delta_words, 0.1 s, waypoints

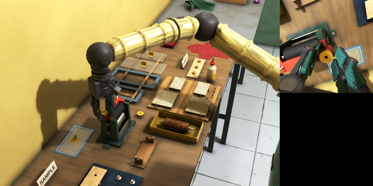R -130 791 1007, 0 100 0, -85 0 -53, 36. Camera 931, 0 58 82, 100 0 0

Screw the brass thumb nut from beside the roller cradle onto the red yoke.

R up 1 away 1 ccw 37
